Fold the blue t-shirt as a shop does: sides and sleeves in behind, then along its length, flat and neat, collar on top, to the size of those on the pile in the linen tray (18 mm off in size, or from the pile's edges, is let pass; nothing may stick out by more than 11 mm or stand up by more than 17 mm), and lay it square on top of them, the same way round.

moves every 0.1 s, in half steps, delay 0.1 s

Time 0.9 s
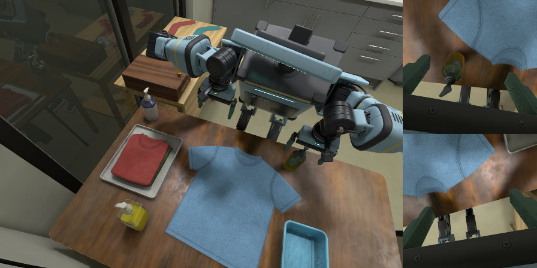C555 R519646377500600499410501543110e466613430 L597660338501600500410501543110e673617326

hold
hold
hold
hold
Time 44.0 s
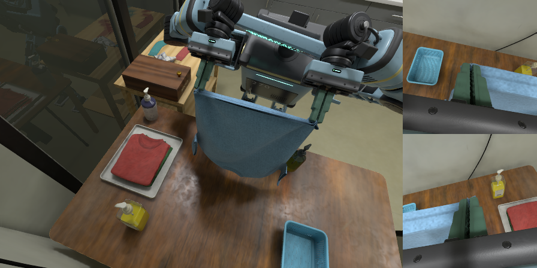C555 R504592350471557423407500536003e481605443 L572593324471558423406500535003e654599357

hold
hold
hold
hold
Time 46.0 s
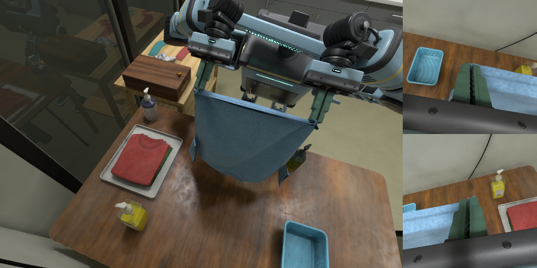C555 R504592350471557423407500536003e481605443 L572593324471558423406500535003e654599357

hold
hold
hold
hold
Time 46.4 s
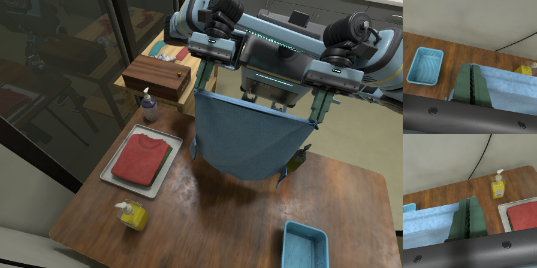C555 R504592350471557423407500536003e481605443 L572593324471558423406500535003e654599357

hold
hold
hold
hold
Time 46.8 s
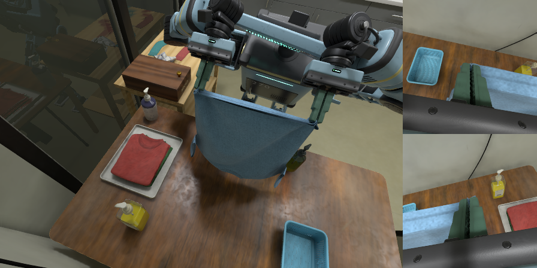C555 R504592350471557423407500536003e481605443 L572593324471558423406500535003e654599357

hold
hold
hold
hold
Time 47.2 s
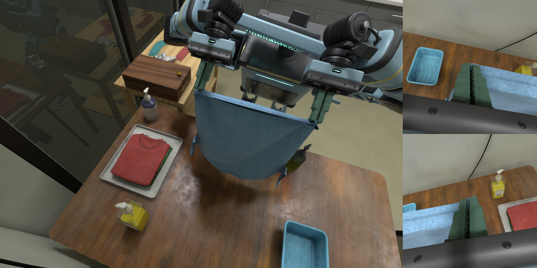C555 R504592350471557423407500536003e481605443 L572593324471558423406500535003e654599357

hold
hold
hold
hold
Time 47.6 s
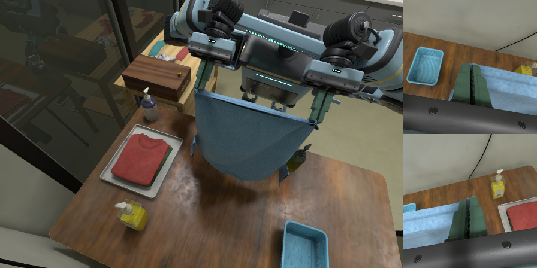C555 R504592350471557423407500536003e481605443 L572593324471558423406500535003e654599357

hold
hold
hold
hold
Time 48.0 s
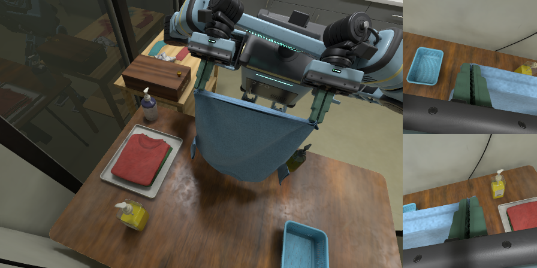C555 R504592350471557423407500536003e481605443 L572593324471558423406500535003e654599357

hold
hold
hold
hold
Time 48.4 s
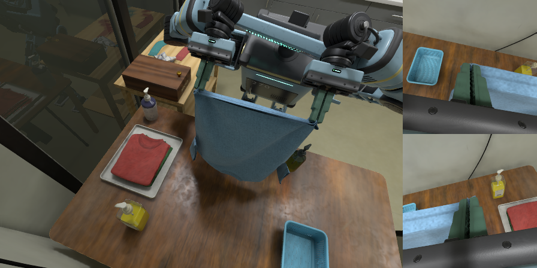C555 R504592350471557423407500536003e481605443 L572593324471558423406500535003e654599357

hold
hold
hold
hold
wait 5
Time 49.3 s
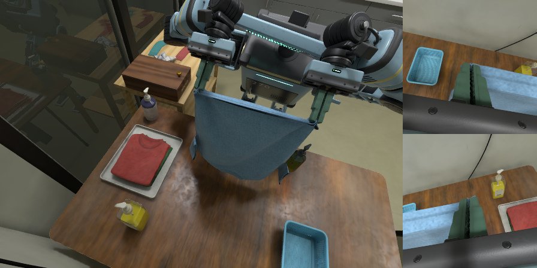C555 R504592350471557423407500536003e481605443 L572593324471558423406500535003e654599357

hold
hold
hold
hold
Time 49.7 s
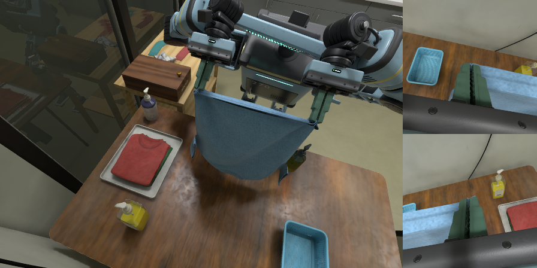C555 R504592350471557423407500536003e481605443 L572593324471558423406500535003e654599357

hold
hold
hold
hold
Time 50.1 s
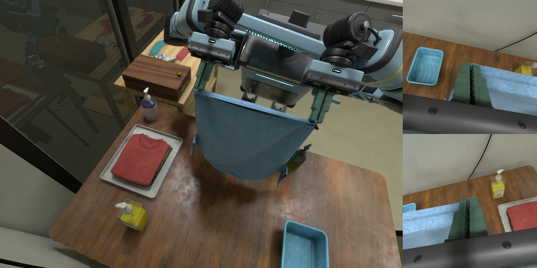C555 R504592350471557423407500536003e481605443 L572593324471558423406500535003e654599357

hold
hold
hold
hold
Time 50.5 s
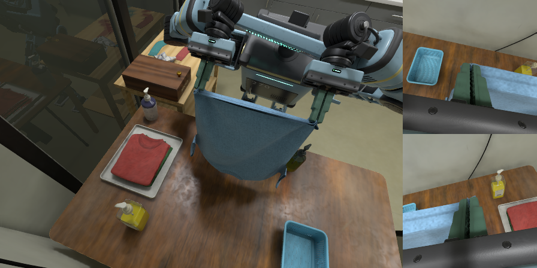C555 R504592350471557423407500536003e481605443 L572593324471558423406500535003e654599357

hold
hold
hold
hold
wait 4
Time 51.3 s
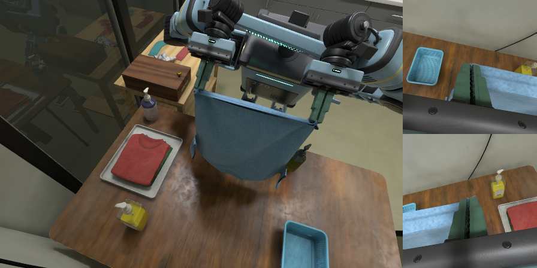C555 R504592350471557423407500536003e481605443 L572593324471558423406500535003e654599357

hold
hold
hold
hold
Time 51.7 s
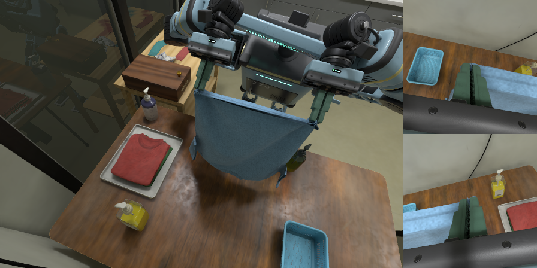C555 R504592350471557423407500536003e481605443 L572593324471558423406500535003e654599357

hold
hold
hold
hold
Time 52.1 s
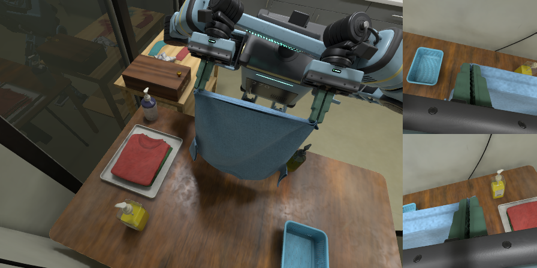C555 R504592350471557423407500536003e481605443 L572593324471558423406500535003e654599357

hold
R469486414480500507500 L466486413480500507500e485512494
R437474330462500513500 L435472332464500515500e460526487
R432486324464500515500 L433482323462500513500e452532486
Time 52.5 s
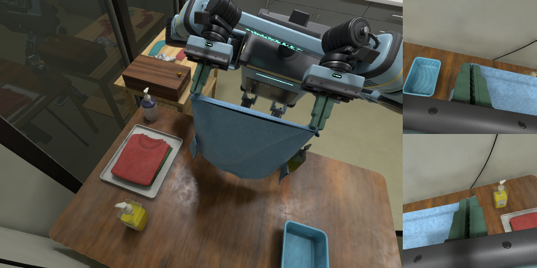C555 R499589338469549418407500536003e483606440 L567590313469549418406500535003e652600357

R445492359468500514500 L448492356467500512500e456532488
R454488385470500513500 L457488385468500511500e454532492
R461492400474500512500 L463492400473500510500e452530496
R474510432483500507500 L474510432482500506500
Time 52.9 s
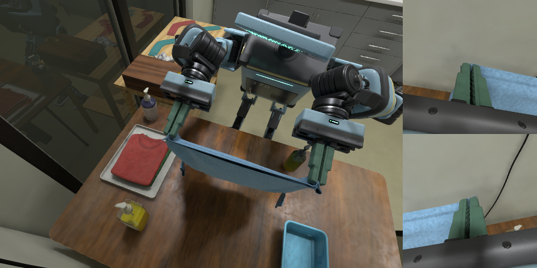C555 R488587307466526410407500535003e492611425 L555588282466526410406500535003e641607354

R491526477 L492526476494500502500
R511530532503500498500 L513532530504500499500
R527534570509500496500 L526534568512500496500
R531536582514500495500 L531538579514500495500e553498491
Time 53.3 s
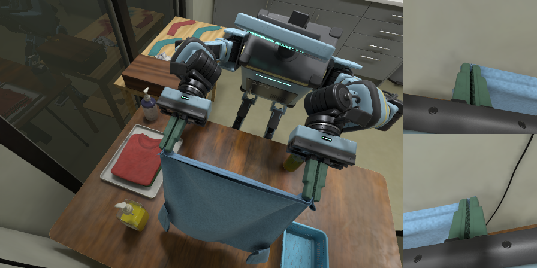C555 R487592306465523409407500536003e493614422 L555594281465523409407500536003e640611352

R532552583518500494500 L532552583515498494500e552500494
R537592594526500491500 L536592593524498489500e550512490
R541632609535500487500 L541630606535500487500e549526486
R538666601541500485500 L539668600541500485500e541542482
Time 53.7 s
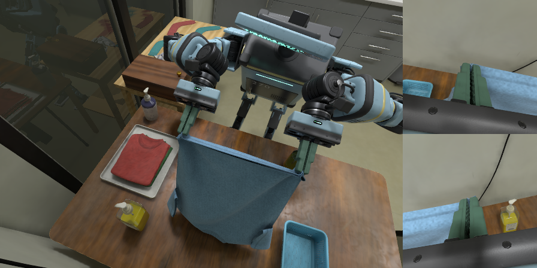C555 R495608326467538414407500536003e480618434 L563609301467538414407500536003e652612350

R528718574547500483500 L529720573547498480500e522568476
R524742562549500481500 L523742558549498479500e511586474
R530702577541500485500 L528702574541500485500e514574482
R537638594530500487500e477538532 L535638594530500490500e513550490
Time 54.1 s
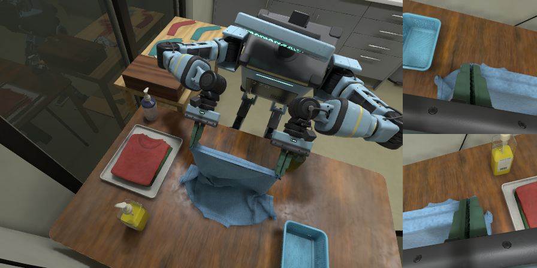C555 R501654343474568431407500536003e471631442 L569655317474568431406500535003e658626345

R534582589523500491500 L535582588523500491500e509528496
R528552571520500493500 L528552571518500491500
R524546562518500494500 L524546562517498493500
R522542561514500495500 L522542561514498495500
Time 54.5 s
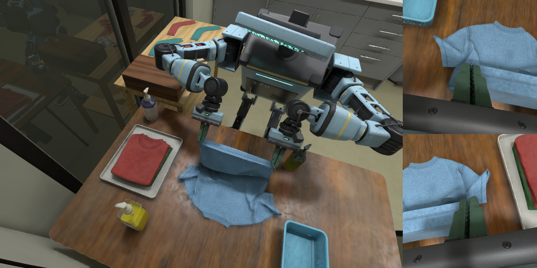C555 R508672361478579443407500536003e467637448 L576673336478579443407500536003e661634344

R524540562509500496500 L524542562511500494500
R525540564508500497500 L525540564508500497500e499512498
R525540564508500497500 L525542564506500498500e494512499
R519534553506500498500 L521534552506500498500e494514499
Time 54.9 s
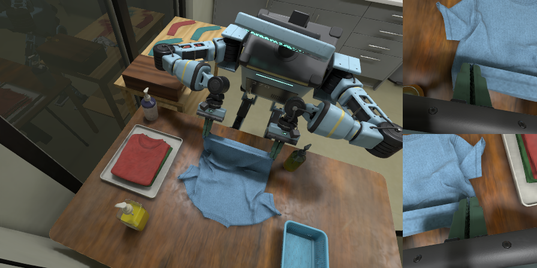C555 R513681375481584449407500536003e465640453 L581682350481584449406500535003e661638343

R510518527 L510518527
R502504506
hold
hold
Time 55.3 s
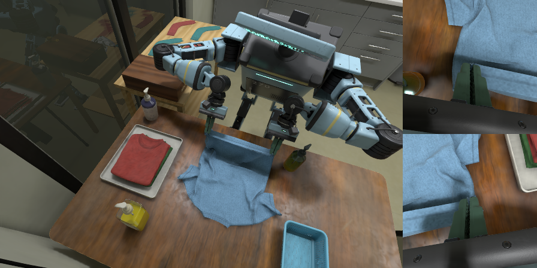C555 R515684380481585450407500536003e464642455 L583685355481585451406500535003e660640343

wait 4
R499500498
R498500497 L499500498
R498500497 L499500496 B498500500
R498500494 L498500494 B497500500
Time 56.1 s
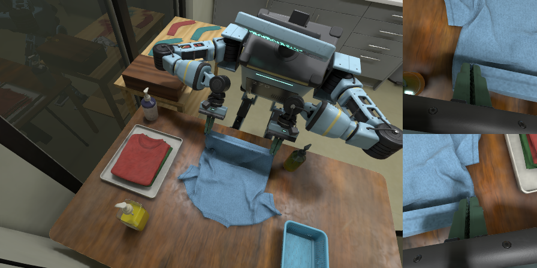C555 R515684380481585450407500536003e464642455 L583685355481585451406500535003e660639343

R497498492 L497500492 B496500500
R496500491 L496500491 B494500500
R494500489 L494500489 B493500500
R493500488 L493500488 B492500500
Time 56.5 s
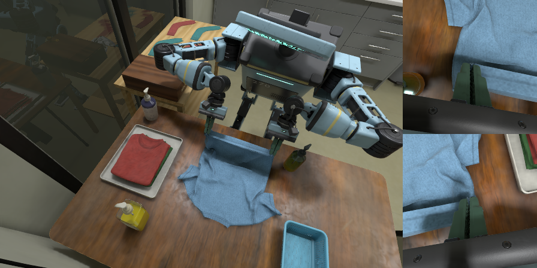C555 R515684380481585450407500536003e465642456 L583685355481585451406500535003e661640345

R492500486 L493500483 B491500500
R491500482 L491500482 B490500500
R491500482 L491498482 B490500500
R490500480 L490498480 B489500500
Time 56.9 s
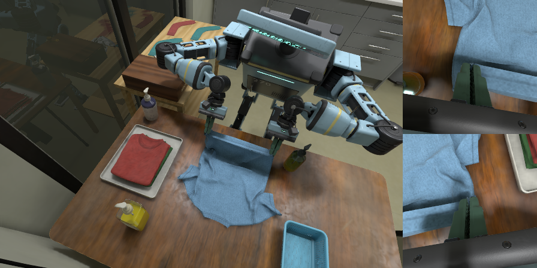C555 R515684380481585450407500536003e467642459 L583685355481585451406500535003e663640348

R489500478 L491500477 B488500500
R489500478 L491500477 B487500500
R488500477 L489500476 B486500500
R487500475 L488500477e497496500 B486500500
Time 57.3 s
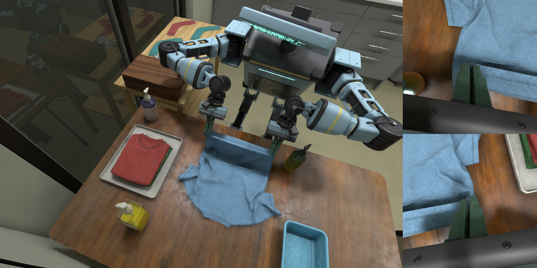C555 R515684380481585450407500536003e470642462 L583685354481585451406500535003e665641353

R487500472e504494489 L487500472e496492501 B485500500
R487498472 L487498472 B484500500
R487498472 L487498472 B484500500
R485502474 L487500472 B484500500
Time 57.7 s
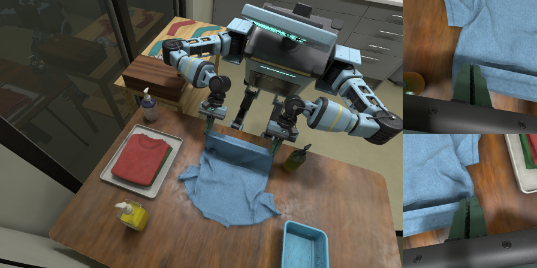C555 R515684380481585450407500536003e474642465 L583685355481585451406500535003e667640359

R484500472 L486500471 B484500500
R486500471 L486500471 B483500500
R486500471 L486498471 B483500500
R486500471 L487498470 B483500500
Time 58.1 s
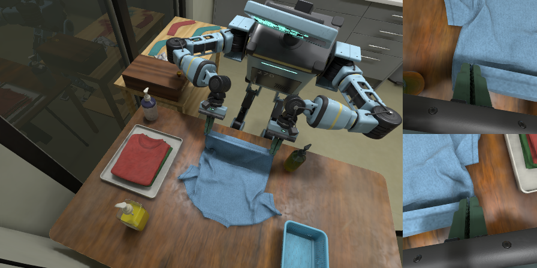C555 R515684380481585450407500536003e478642469 L583685355481585451406500535003e668641366

R486500471 L486500471 B484500500
R486500471 L486502471 B484500501
R486500471 L486500471 B484500501
R484500472 L487500470 B484500500
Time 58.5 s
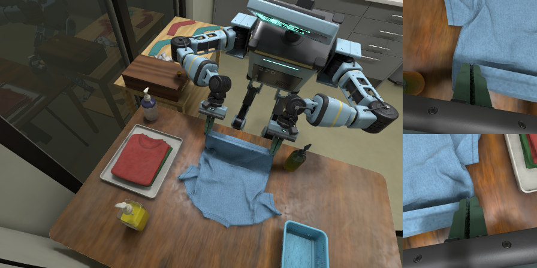C555 R515684380481585450407500536003e483642472 L583685355481585451406500535003e670641372

R485500473 L487500472e493494500 B484500499
R487500472 L488500474 B485500500
R488498474 L488498474 B485500500
R487498475 L488498474 B486500500
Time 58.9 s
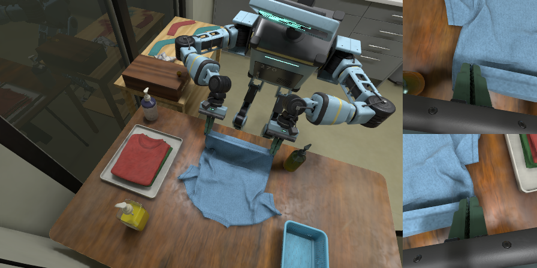C555 R515684380481585450407500536003e488643475 L583685355481585451406500535003e670641379

R489500478 L489500478 B487500500
R489500478 L489500478 B488500500
R490500480 L490500480 B488500500
R490500480 L491500482 B489500500
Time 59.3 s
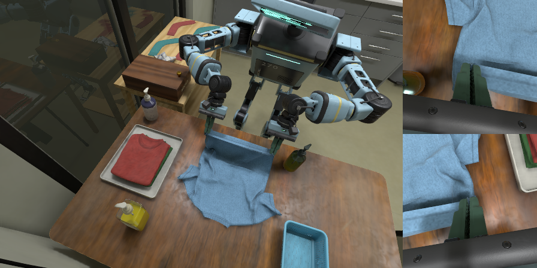C555 R515684380481585450407500536003e492643478 L583685355481585451406500535003e670641384

R490500483 L493500483 B490500500
R491500484 L493500483 B491500500
R495500486 L494502485 B492500500
R494500489 L495500486 B493500500
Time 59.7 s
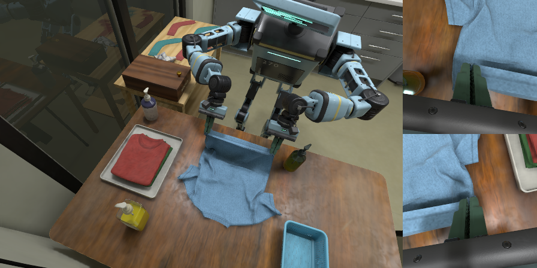C555 R515684380481585450407500536003e495643480 L583685355481585451406500535003e670642388

R496500491 L496500491 B495500500
R494500492 L497500492 B496500500
R495502494 L497500492 B497500500
R499500496 B497500500
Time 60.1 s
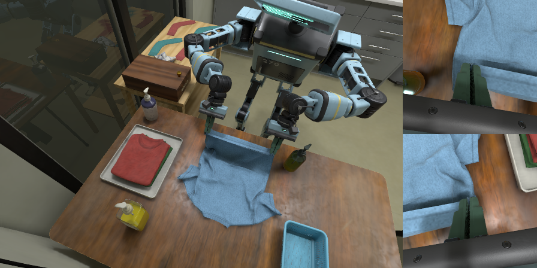C555 R515684380481585450407500536003e497643480 L583685355481585451406500535003e670642391

L500500497
hold
hold
hold
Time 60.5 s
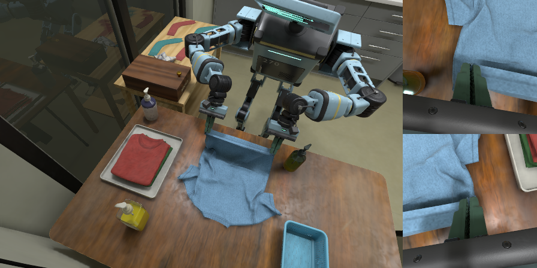C555 R516684381481585450407500536003e498643481 L584685355481585451406500535003e670642391

hold
R501500502 L501500502
R505504514 L505504514
R510508527 L512506526
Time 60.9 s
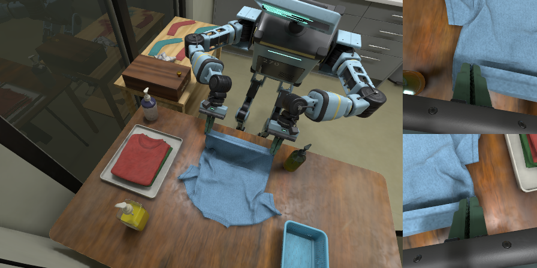C555 R516684381481585450407500536003e498643481 L584685355481585451406500535003e670642391

R512510536498500501500 L513508535498500501500
R515510541 L515512541
R517514547 L519516546497500500500
R518518549498500501500 L520516547
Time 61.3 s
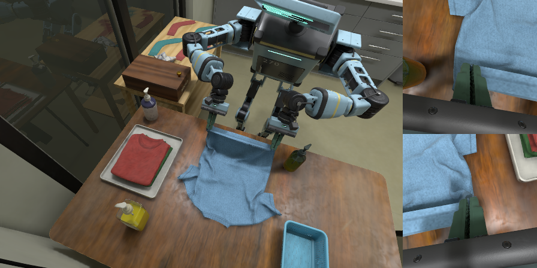C555 R518686388481584449407500536003e495644486 L586687363481585450407499536003e674643391

R519520553 L521520552e514504499
R520522555498498501500 L522522553498498501500e514504499
R520524557 L522524556496500501500e514508499
R520526557498500501500 L522526556497500500500
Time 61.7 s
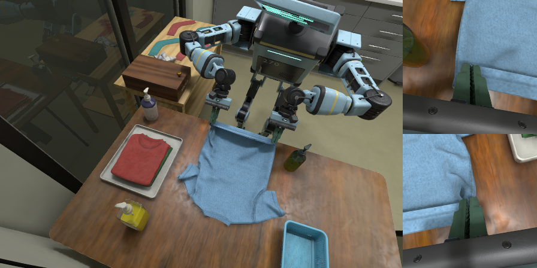C555 R523690399480583448406500535003e491646493 L591691374480583448406500535003e678645391

R522528556496500501500 L523526555496500501500
R522530556494500502500 L523530555496500501500
R520530555494500502500 L520532555494500502500
R518530551496500501500 L520532550494498502500e496516501
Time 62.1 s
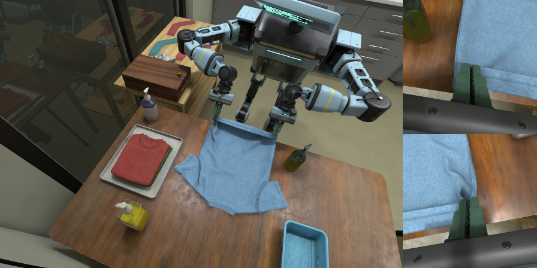C555 R527696412479581445406500535003e488650501 L596698386479581446407500536003e680649391

R517532550497500502500 L520532547496498501500
R517530547495500504500 L519530546496500501500
R515528541 L515530541496500501500
R513526535496500501500 L513528535496500501500
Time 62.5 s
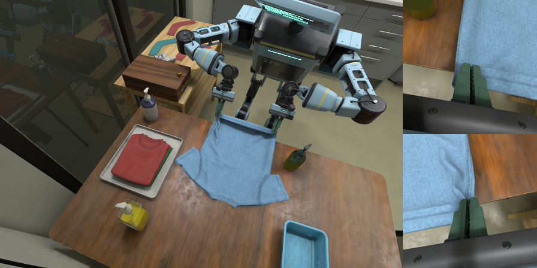C555 R531703423478578442406500535003e486654507 L600704397478579442406500535003e679653391

R511524532 L513526530
R509520526498500501500 L511520524498500501500
R506512515 L506512515
hold
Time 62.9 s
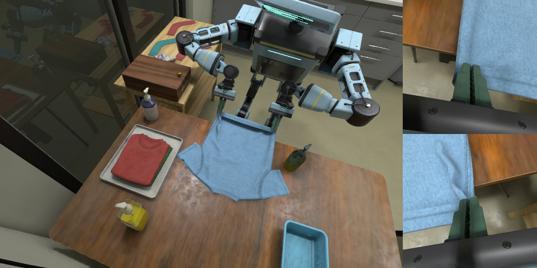C555 R534708430478577440406500535003e486658511 L603710404477577440407500536003e677658392

hold
hold
hold
R500500500498500501522
hold
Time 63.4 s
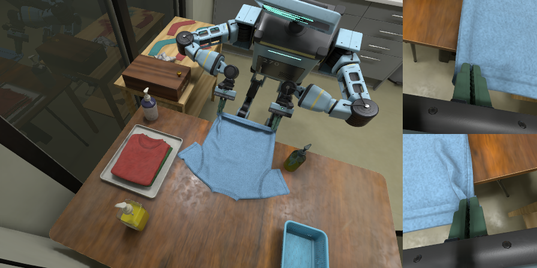C555 R534709431477577440407500536003e486658511 L603710405477577440407500536003e677659392

hold
hold
R500500500500498500517
R501496502
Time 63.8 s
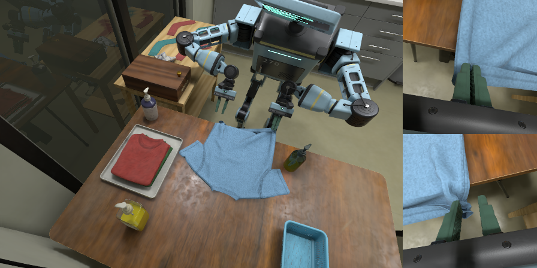C555 R534709431477576440407500536025e486658511 L603710405477577440407500536003e677659392

R502490503
R500476500e499480496
R496462495 Le499494498
R496452491
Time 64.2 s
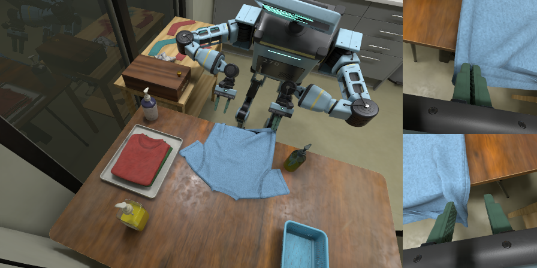C555 R534706431477576439406500535042e485656511 L603710405477577440407500536003e677659392

R496450488
R495458484
R492470479
R488484474502502499500
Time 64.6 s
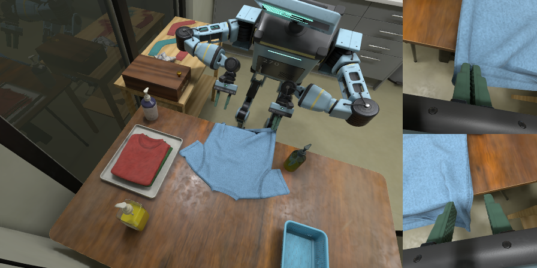C555 R533696428477576439406500535042e485651510 L603710405477577440407500536003e677658392

R488494467
R485500456
R480502450
R476504441502498499500
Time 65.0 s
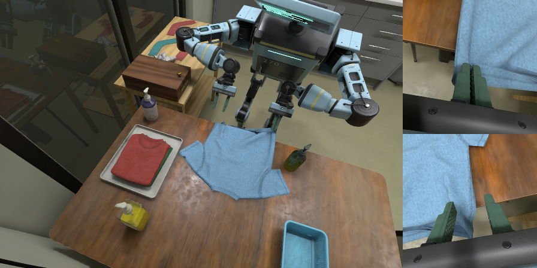C555 R531694421477577440407500536042e486650507 L603710405477577440407500536003e677658392

R473502433
R470502423
R469504418500500500500e517494455
R467504415
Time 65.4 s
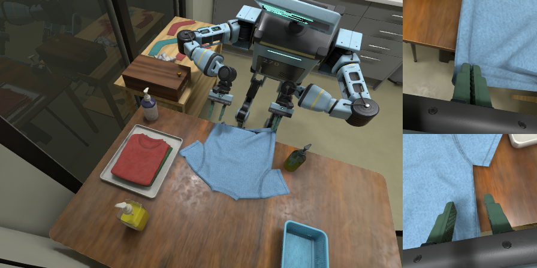C555 R525694406478578441406500535042e488650500 L603710405477577440407500536003e677658392

R467502415503500500500
R467504415
R469504418
R470506423
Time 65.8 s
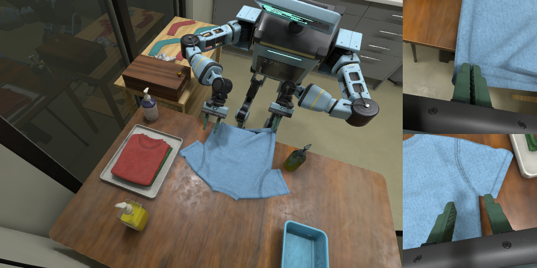C555 R518695387478579442406500535042e493650488 L603710405477577440407500536003e676658392

R474506427500500500500
R477510435
R479516441
R480524445
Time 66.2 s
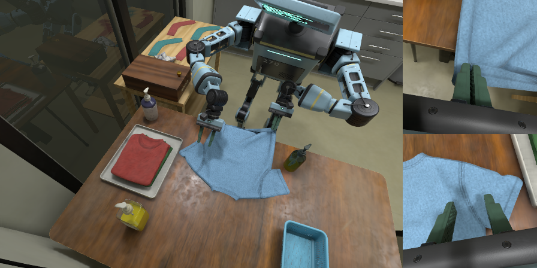C555 R512697371479579443406500535042e501651477 L603710405477577440407500536003e676658392

R482530451
R483534453
R485534456
R487536462
